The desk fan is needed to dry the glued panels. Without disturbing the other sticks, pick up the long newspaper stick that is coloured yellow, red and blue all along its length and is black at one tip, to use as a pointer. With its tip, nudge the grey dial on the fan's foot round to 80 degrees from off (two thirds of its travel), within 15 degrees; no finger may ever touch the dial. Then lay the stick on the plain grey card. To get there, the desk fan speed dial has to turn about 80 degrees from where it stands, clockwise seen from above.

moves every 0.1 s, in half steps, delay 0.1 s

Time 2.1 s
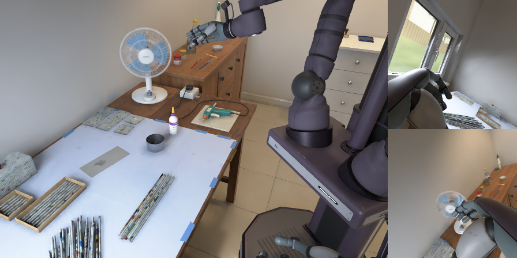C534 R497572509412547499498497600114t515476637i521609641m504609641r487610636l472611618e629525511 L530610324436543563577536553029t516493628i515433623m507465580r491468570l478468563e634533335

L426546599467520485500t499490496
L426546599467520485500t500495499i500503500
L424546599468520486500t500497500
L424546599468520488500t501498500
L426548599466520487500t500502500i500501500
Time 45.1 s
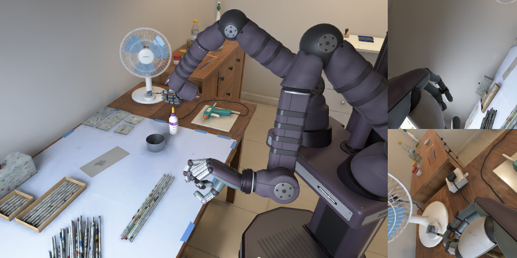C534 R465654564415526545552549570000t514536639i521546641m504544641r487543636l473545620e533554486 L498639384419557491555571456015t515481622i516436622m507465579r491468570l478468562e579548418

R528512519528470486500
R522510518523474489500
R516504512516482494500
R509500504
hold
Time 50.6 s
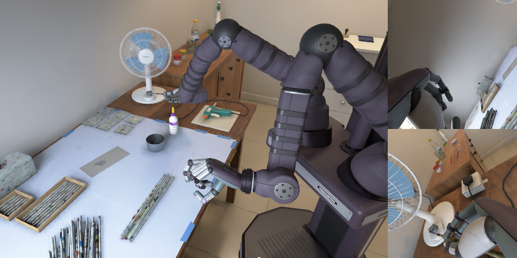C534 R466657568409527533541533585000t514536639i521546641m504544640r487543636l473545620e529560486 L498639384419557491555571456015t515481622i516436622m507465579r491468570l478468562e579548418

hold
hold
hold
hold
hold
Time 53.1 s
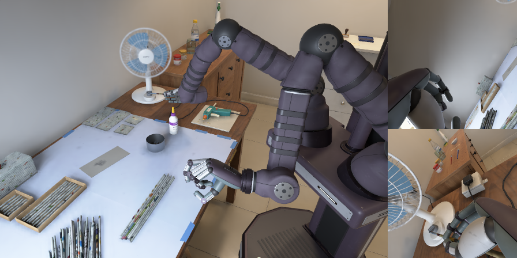C534 R466657568409527533541533585000t514536639i521546641m504544640r487543636l473545620e529560486 L498639384419557491555571456015t515481622i516436622m507465579r491468570l478468562e579548418

hold
hold
hold
hold
hold
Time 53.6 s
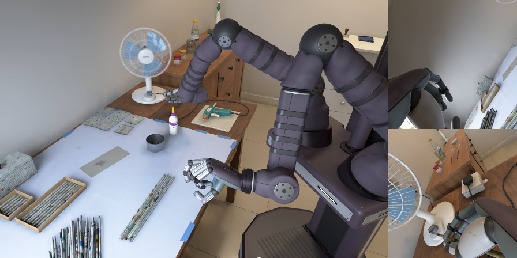C534 R466657568409527533541533585000t514536639i521546641m504544640r487543636l473545620e529560486 L498639384419557491555571456015t515481622i516436622m507465579r491468570l478468562e579548418

hold
hold
hold
hold
hold
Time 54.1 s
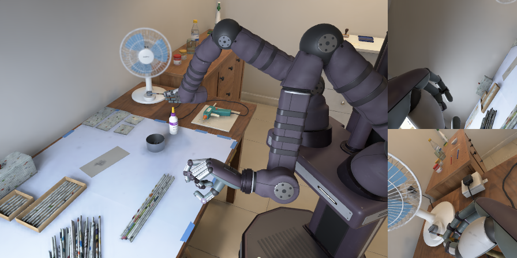C534 R466657568409527533541533585000t514536639i521546641m504544640r487543636l473545620e529560486 L498639384419557491555571456015t515481622i516436622m507465579r491468570l478468562e579548418

hold
hold
hold
hold
hold
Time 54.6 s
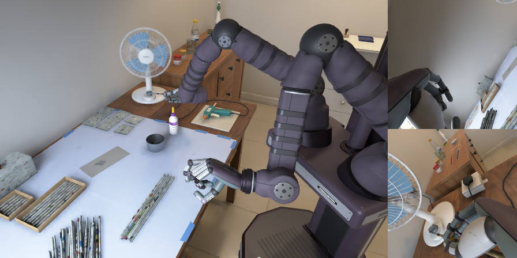C534 R466657568409527533541533585000t514536639i521546641m504544640r487543636l473545620e529560486 L498639384419557491555571456015t515481622i516436622m507465579r491468570l478468562e579548418

hold
hold
hold
R510492492
R518484484
R527472467500496500500
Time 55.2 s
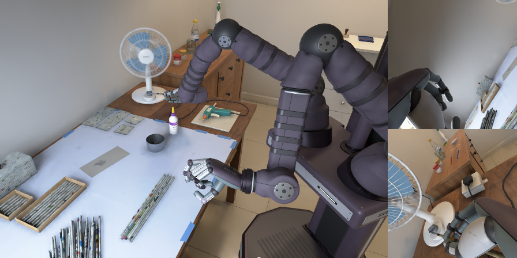C534 R467657568410527533541533585000t514536639i521546641m504544641r487543636l473545620e530559485 L498639384419557491555571456015t515481622i516436622m507465579r491468570l478468562e579548418

R531464456502492499500
R521454450503480497500
R505448448506470493500
R487444452506462491500
R475446451508458492500
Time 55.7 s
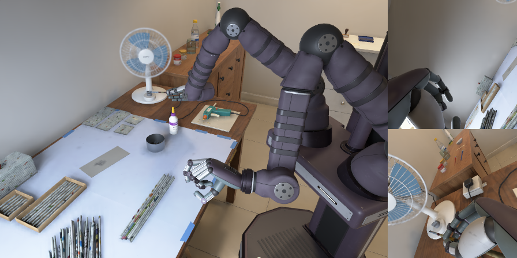C534 R470649558407529522531531590000t514536639i521546641m504544641r487543636l473545620e538547485 L498639384419557491555571456015t515481622i516436622m507465579r491468570l478468562e579548418

R471450452508456492500
R467454449508454492500
R464460446510454492500e535468517
R463464443510454494500e527476515
R459470440512454495500
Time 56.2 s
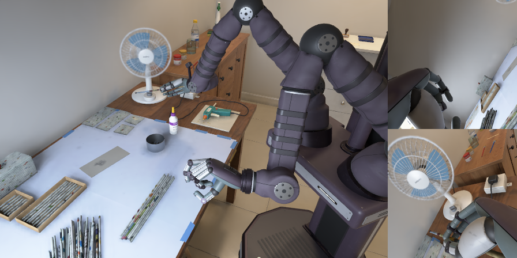C534 R463639546406535493502523597000t514536639i521546641m504544641r487543636l473545620e547539488 L498639384419557491555571456015t515481622i516436622m507465579r491468570l478468562e579548418

R459474440512454495500
R458478438512454495500
R458480438511454497500
R456482437511454497500
R456484437511454497500
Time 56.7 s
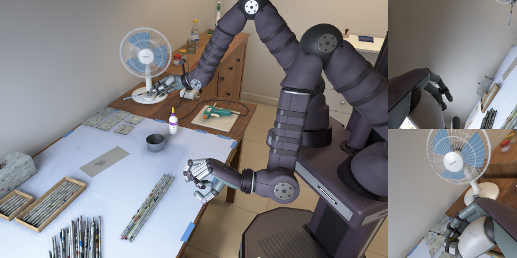C534 R454635531415540465469516594000t514536639i521546641m504544641r487543636l473545620e550537492 L498639384419557491555571456015t515481622i516436622m507465579r491468570l478468562e579548418

R456488437511454497500
R456490436511454497500
R456494436511454499500
R454496435513454499500e479520509
R454502435512454501500
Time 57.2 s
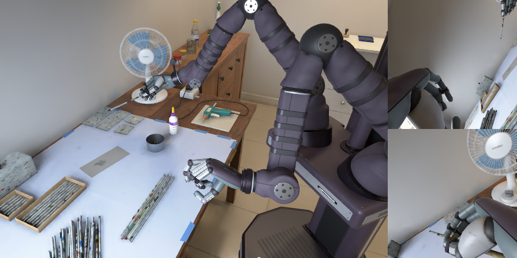C534 R445634516432546443439509579000t514536639i521546641m504544641r487543636l473545620e549539496 L498639384419557491555571456015t515481622i516436622m507465579r491468570l478468562e579548418

R452506435512454501500
R454510435512456501500
R454512435512456501500
R454512435512456503500
R453514433509454504500
